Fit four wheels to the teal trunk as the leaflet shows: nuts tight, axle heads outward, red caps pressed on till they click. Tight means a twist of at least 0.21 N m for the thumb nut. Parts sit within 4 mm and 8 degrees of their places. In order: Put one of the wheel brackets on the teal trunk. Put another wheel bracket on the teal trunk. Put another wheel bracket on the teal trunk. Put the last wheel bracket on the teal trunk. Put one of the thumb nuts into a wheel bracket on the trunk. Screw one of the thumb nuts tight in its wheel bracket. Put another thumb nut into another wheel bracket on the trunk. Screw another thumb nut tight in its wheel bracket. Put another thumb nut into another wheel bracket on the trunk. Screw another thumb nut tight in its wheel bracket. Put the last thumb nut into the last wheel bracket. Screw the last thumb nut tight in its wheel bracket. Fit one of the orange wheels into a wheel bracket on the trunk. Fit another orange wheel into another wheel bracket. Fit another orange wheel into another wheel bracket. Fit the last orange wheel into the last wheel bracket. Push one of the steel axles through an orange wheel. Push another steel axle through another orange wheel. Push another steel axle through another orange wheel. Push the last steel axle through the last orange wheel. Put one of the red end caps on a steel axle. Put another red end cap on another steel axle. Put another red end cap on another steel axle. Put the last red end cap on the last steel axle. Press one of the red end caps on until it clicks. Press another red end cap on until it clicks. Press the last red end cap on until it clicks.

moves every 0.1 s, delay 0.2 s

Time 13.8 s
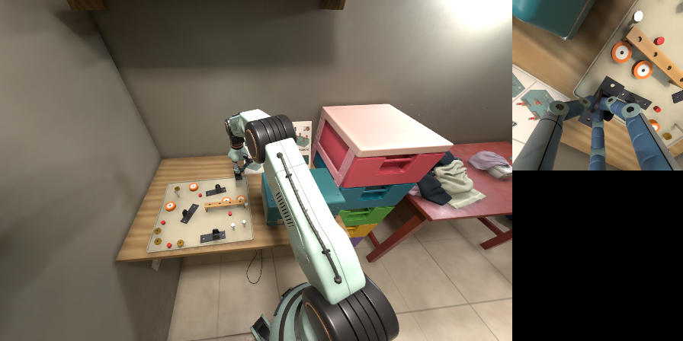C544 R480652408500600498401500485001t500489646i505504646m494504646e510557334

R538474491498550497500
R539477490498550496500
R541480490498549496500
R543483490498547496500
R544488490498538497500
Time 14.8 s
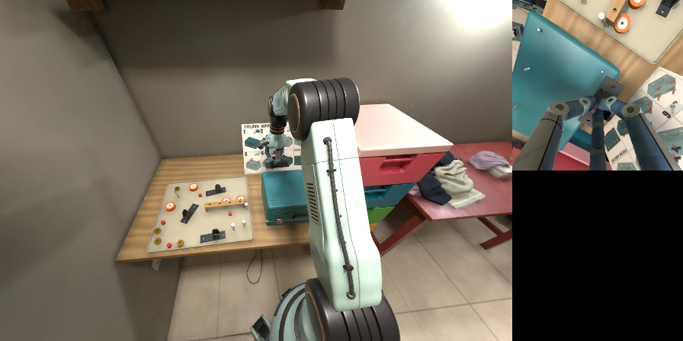C544 R522631398500600492486508599001t500489646i505504646m494504646e529536323

hold
hold
R500500501
hold
hold
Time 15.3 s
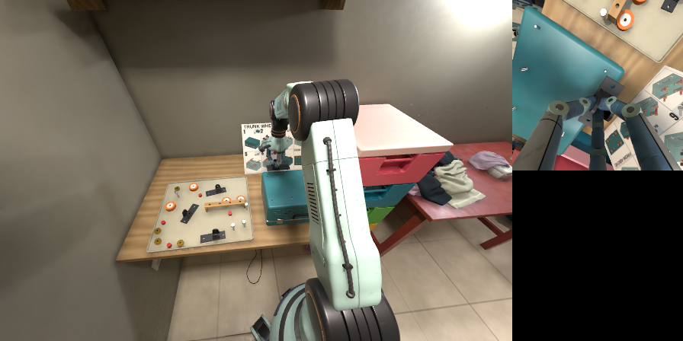C544 R523634397501600491486509599001t500489646i505504646m494504646e530537324

hold
R500500499
R499501497500501500500
R498502496
R498503496
R499503495500501499500
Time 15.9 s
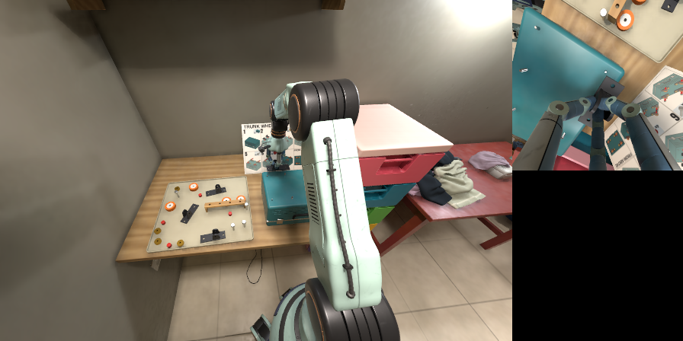C544 R523634397501600491487509599001t500489646i505504646m494504646e530536323

R499502495
R498502496
R498503496499501500500
R499503496
R499502496
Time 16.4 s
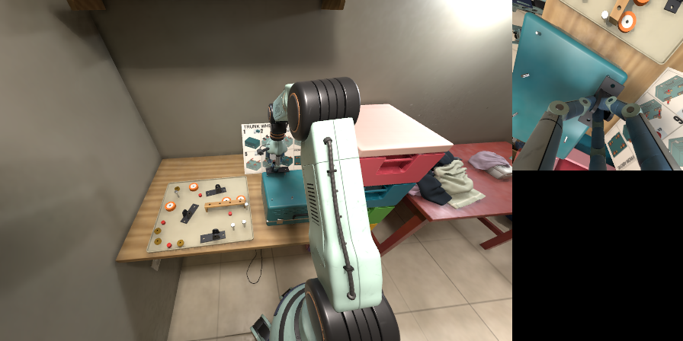C544 R522635394502600491488509599001t500489646i505504646m494504646e529535322

R499502496
R499503496500501500500
R499504497
R499505499
R500505500
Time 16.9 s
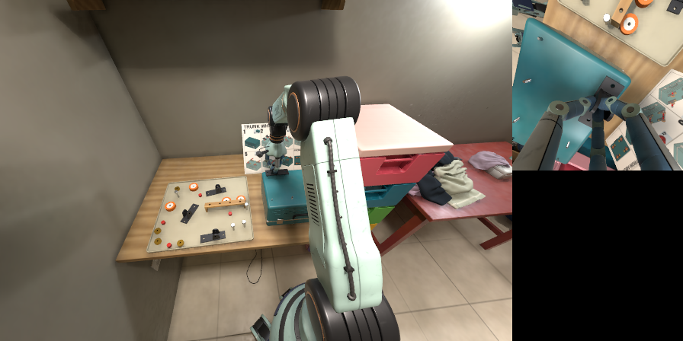C544 R522637392501600490490510599001t500489646i505504646m494504646e529535322

R500505500
R500505499
R500505499
R500505500
R500505501
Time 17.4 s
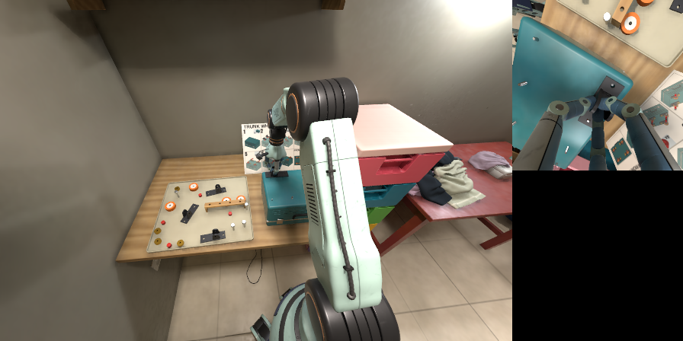C544 R521640392501600490490510599001t500489646i505504646m494504646e528536322

R500504500
hold
hold
R500500500
hold
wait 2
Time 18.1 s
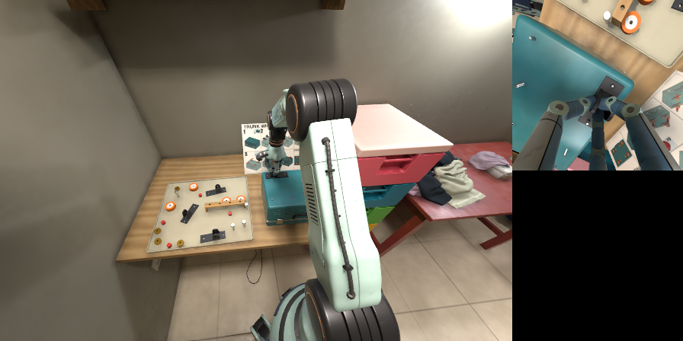C544 R521641392501600490490510599001t500489646i505504646m494505646e528536323

Rt500513493i485490489m516490489
Rt500505496i495495494m506495494
Rt500493499i508503499m493503499
Rt500488501i516507501m486507501
Rt500488501
hold
Rt500497500i504502501m496502501
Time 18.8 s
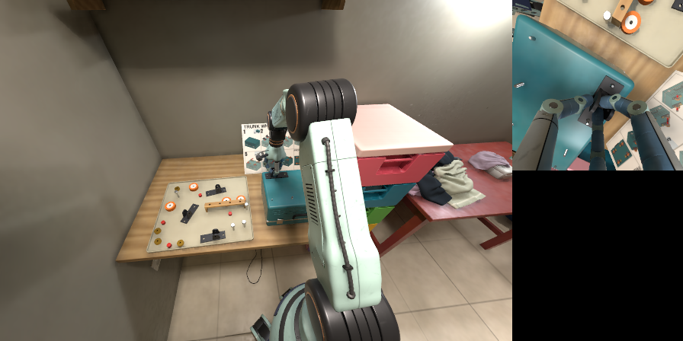C544 R521641392501600490490510599017t500481646i513508645m486508645e528536323

Ri501501500
R500497500t500501500
R500488500
R495479501
R482473502501499500500
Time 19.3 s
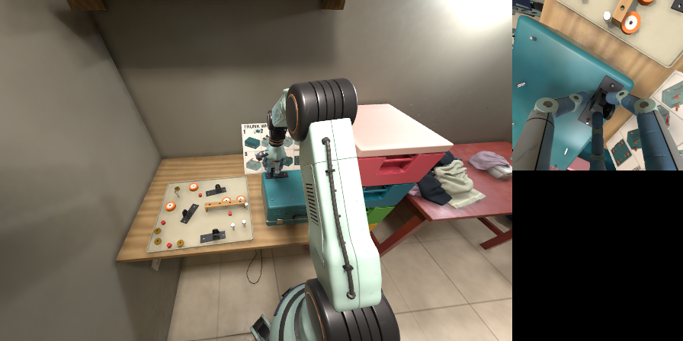C544 R521640392501600490490510599030t500477646i520511647m480511647e528536323

R468474503502497500500
R458485503502496500500
R451496504502496501500
R450505505502496501500
R450512505502496501500
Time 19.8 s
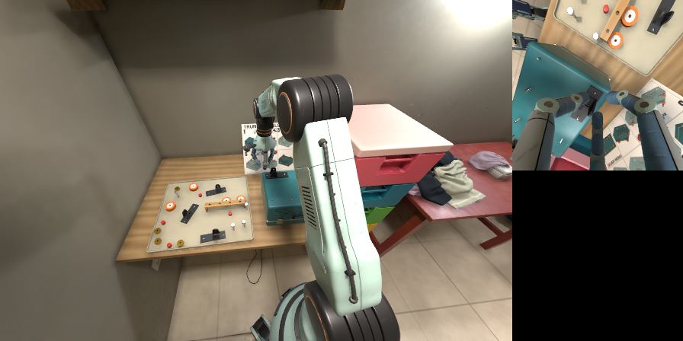C544 R506629393502600493485507599030t500477646i520512647m480511647e524534319

R451518504502496501500
R453522504502496501500
R456525504502496501500
R457529504502496501500
R458532503502496501500
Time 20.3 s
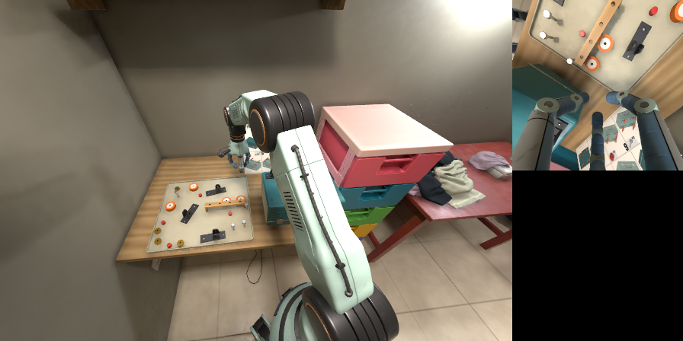C544 R479638395501600497478504597030t500477646i520512647m480511647e512542323

R460533503501496501500
R463535503501497501500
R466537503502497501500
R470536503502497501500
R476532503
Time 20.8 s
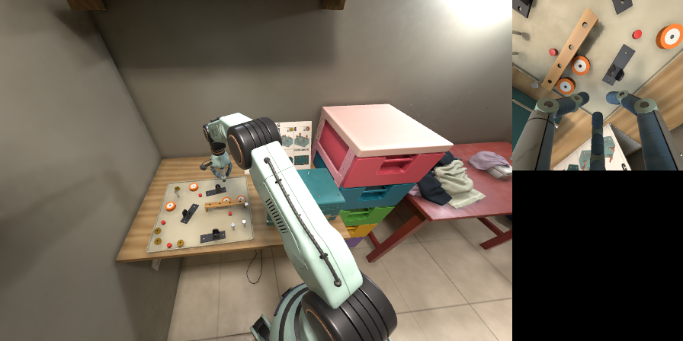C544 R457656397501600499471502596030t500477646i520512647m480511647e499558329

R486526502
R495517500
R499508500
R500502500500499500500
hold
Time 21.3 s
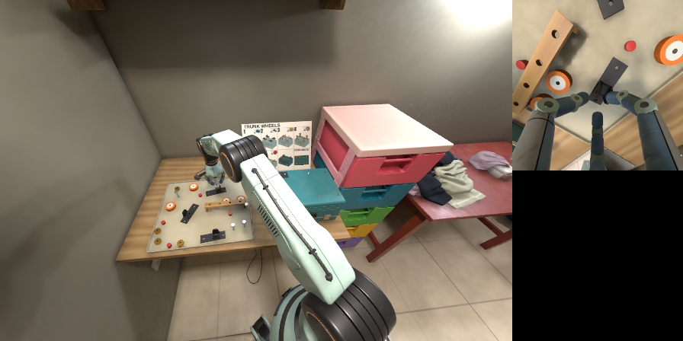C544 R448670398501600500469500595030t500477646i520512647m480511647e492572332

hold
hold
R500507501
R500515501501500501500
R500517501
R500516500
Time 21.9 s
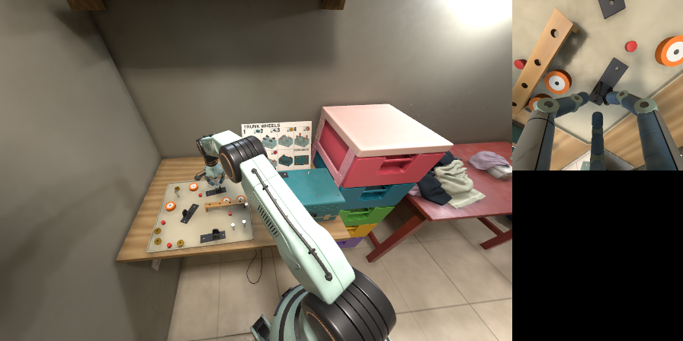C544 R448671398501600500468500595030t500477646i520512647m480511647e492574333

R500514500
R500511500
hold
R500502500
hold
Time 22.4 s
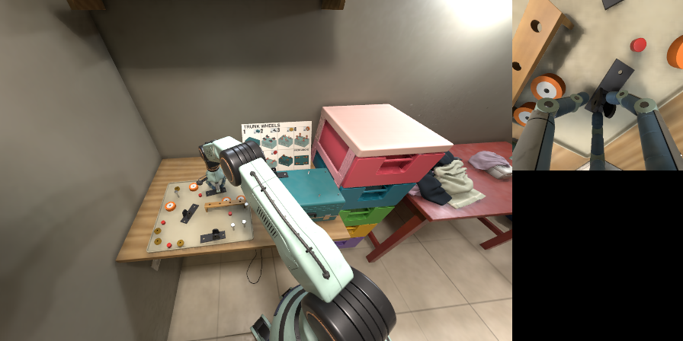C544 R448679398500600501468499595030t500477646i520512647m480511647e491578334

R500500500
Rt500504500i496498500m505498500
hold
Rt500504500i496498500m505498500
Rt500504500i496497500m505497500
Rt500504500i496497500m504497500
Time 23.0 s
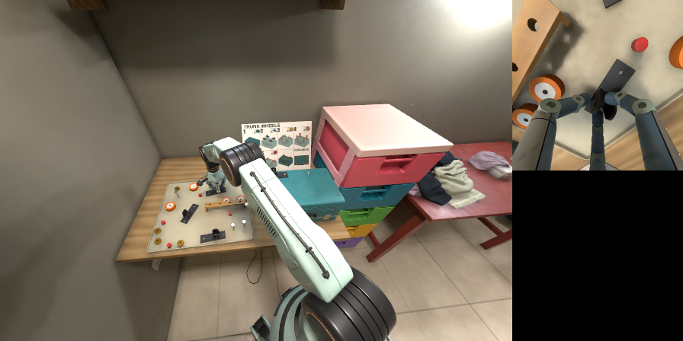C544 R448680398500600501468499595023t500480646i517510647m483510647e491578334

Rt500504500i496497500m505497500
Rt500504500i495498500m505497500
Rt500504500i495498500m505497500
Rt500504501i495497500m505497500
Rt500505500i495497499m505497499
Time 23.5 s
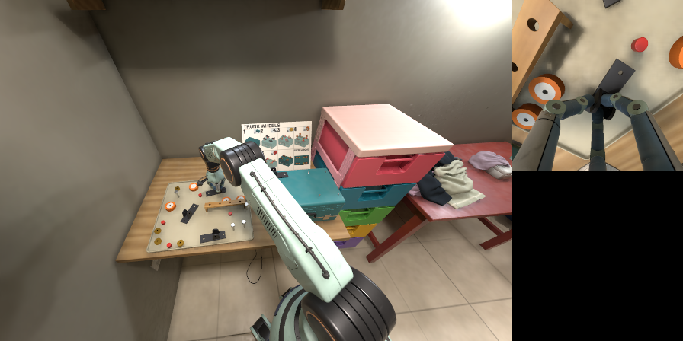C544 R448680398500600501468499595012t500485646i513507647m489507647e491578334

Rt500499500i495497500m501499499
Rt500499499i495496499
Rt500505498i496497498m505496498
Rt500512495i490493493m512492493
Rt500517492i484490488m519489488
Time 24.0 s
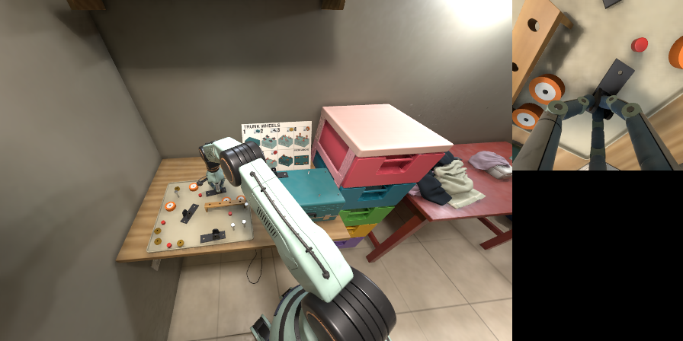C544 R448680398500600501468499595005t500486647i507505648m492505647e491578334

Rt500517491i482488486m520488486
R500498500m519488486
R500490501i483489487
R501479501
R508470500
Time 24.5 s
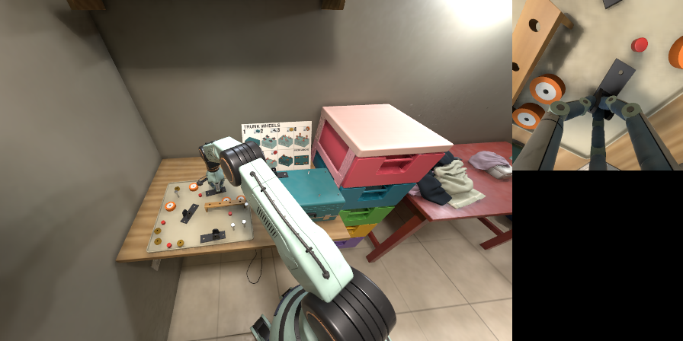C544 R448679398500600501468499595000t500490647i506504646m495504646e491578333

R516465500499501500500
R525461501499502500500
R532458502499503500500
R536459501499503500500
R538461501499503499500
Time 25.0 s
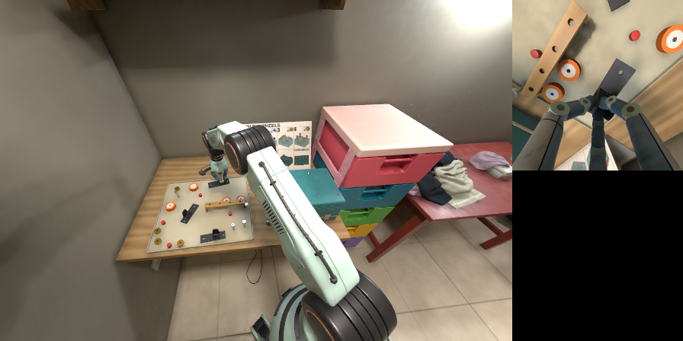C544 R455663399499600500470499595000t500490647i506504646m495504646e496565331

R540463501499504499500
R542466502499504499500
R545468502499503500500
R546471502499503500500
R549474502499504499500
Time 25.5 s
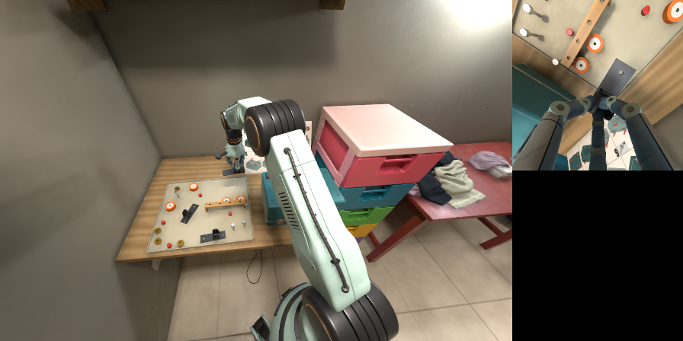C544 R479640400500600499477501597000t500490647i506504646m495504646e509547326

R549477502498504499500
R550479502498504499500
R551482502499504499500
R553485502499504499500
R553488502499504499500
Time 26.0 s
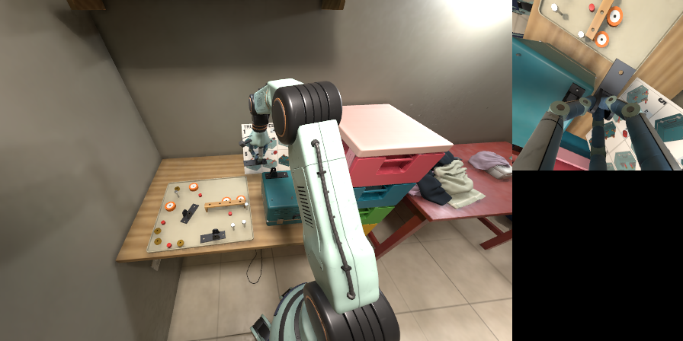C544 R503628401500600497483502599000t500490647i506504646m495504646e522537322

R554490502499504499500
R555492502498503499500
R554496502498503499500
R555499503499503499500
R555502503499503500500
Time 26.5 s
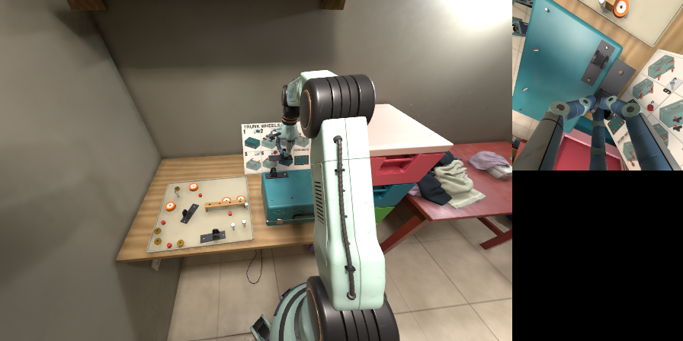C544 R533621402500600495490505599000t500490647i506504646m495504646e534534322

R555505502499502500500
R554508502499501499500
R552511502499501499500
R549515502499501499500
R542519501499500499500
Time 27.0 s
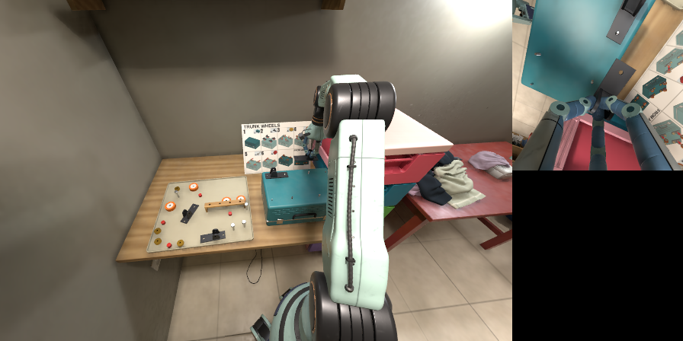C544 R567624403500600493495507600000t500490647i506504646m495504646e547538326

R527520501
R511518501
R502511500
hold
hold
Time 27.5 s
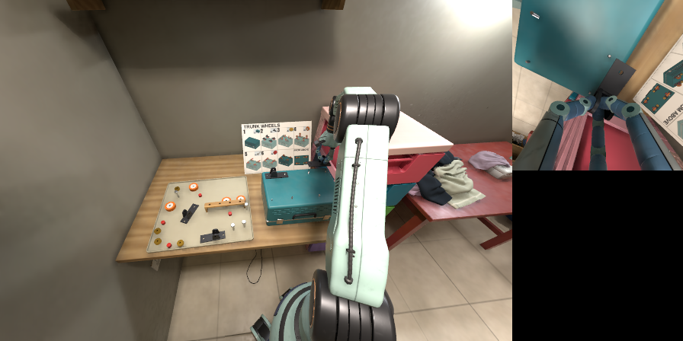C544 R582633404500600492495508600000t500490647i506504646m495504646e556544330

hold
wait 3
R499500499
R499501497500499500500
R499502495
R498502495500499500500
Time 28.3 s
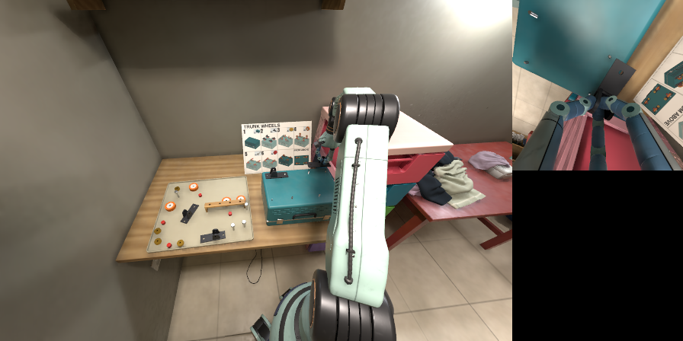C544 R582634404501600492495508600000t500490647i506504646m495504646e556544330

R498502496
R498502495500499500500
R498502495
R499502495
R499503495500499501500
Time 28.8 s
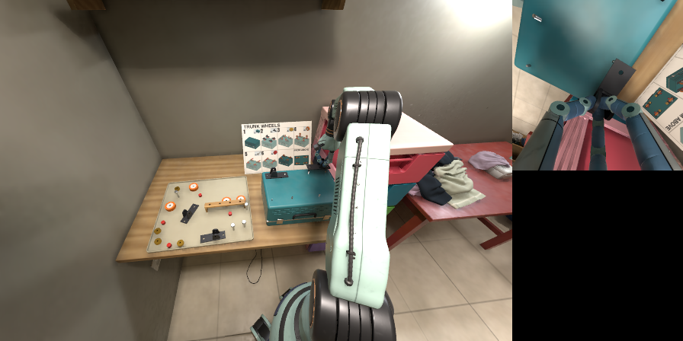C544 R581635401501600492493508599000t500490647i506504646m495504646e555542329

R498502496
R498502496499499500500
R498503496
R499504497500499500500
R500504498
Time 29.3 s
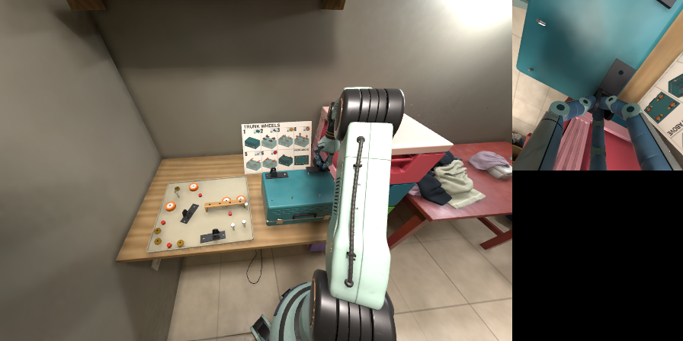C544 R580636398501600491491509599000t500490647i506504646m495504646e555541328

R500505498
R499505499
R499505500
R500505500
R500506500
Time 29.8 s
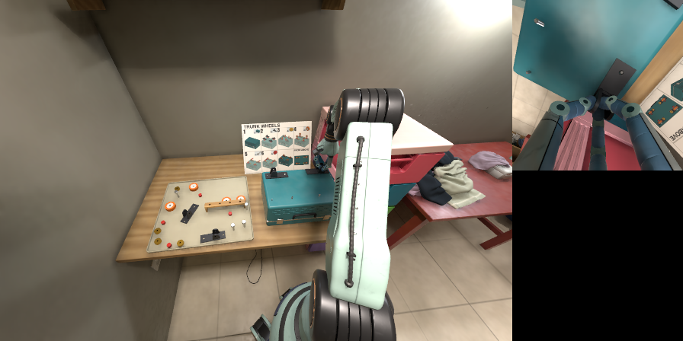C544 R580639398501600491491509599000t500490647i506504646m495504646e554541328

R500506500
R500504500
R500502500
hold
hold
R500500500
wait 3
Rt500510495i489493493m511493493
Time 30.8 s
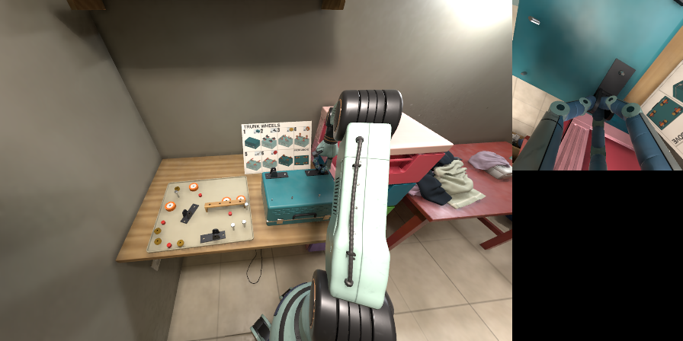C544 R579641398501600491491509599001t500489647i506504646m495505647e554542329

Rt500502499i498499499m502499499
Rt500498500i501501500m499501500
Rt500496500i504502500m496502500
Rt500492500i508504500m491504500
Rt500486500i512506500m487506500
Rt500490500
Rt500496500
hold
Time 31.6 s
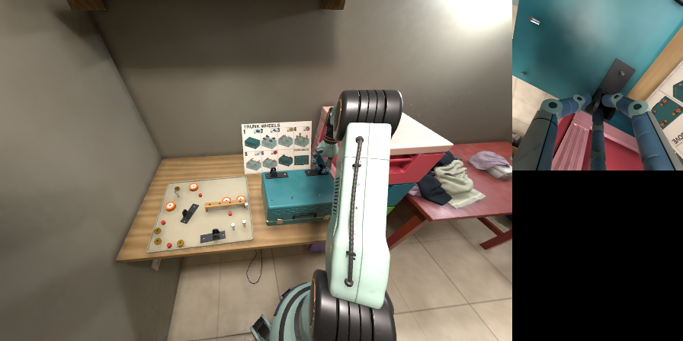C544 R579641398501600491491509599017t500481647i513508647m487508647e554542329

hold
R500497500
R499488500500499500500
R494479497500495500500
R482471492501486501500
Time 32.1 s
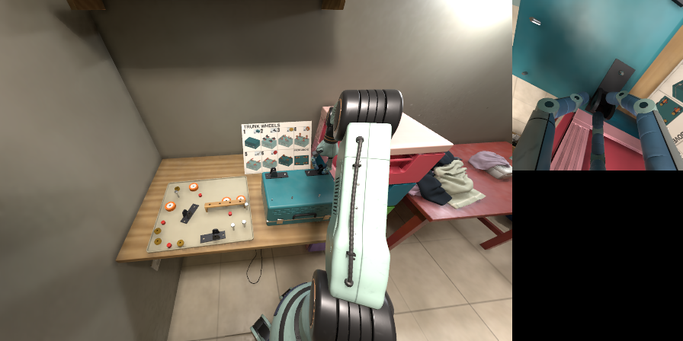C544 R579641398501600491491509599030t500477647i519512647m480512647e554542328

R470470486501477502500
R461474481501470503500
R456481479500466503500
R454488478500465503500
R453494478500465503500
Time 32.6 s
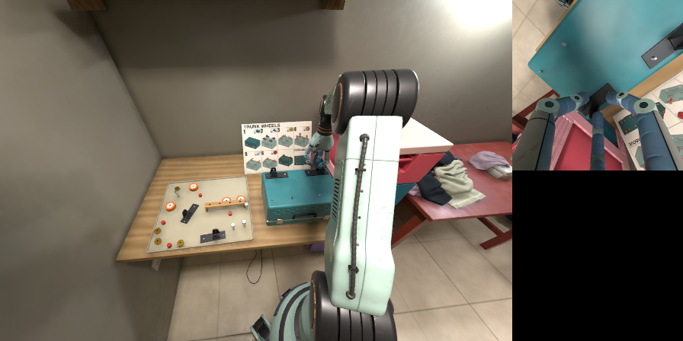C544 R565626391501600494453506588030t500477647i519512647m480512647e547531318

R452499478500464503500
R452502477500464503500
R452504477501464502500
R453507477501464502500
R453509477500464503500
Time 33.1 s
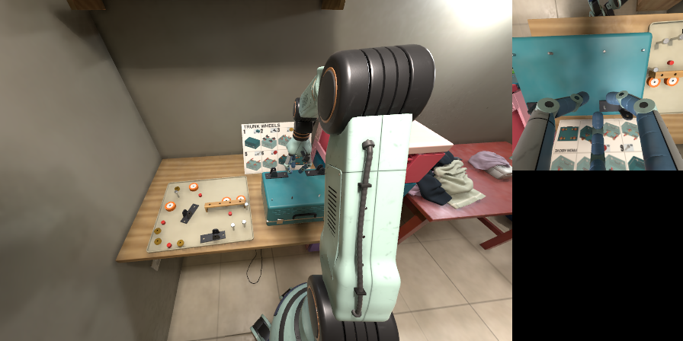C544 R539624378501600495407503537030t500477647i519512647m480512647e536522305

R453511478500464503500
R454513479500464502500
R455516478500464502500
R455517478501465502500
R455518479501465502500
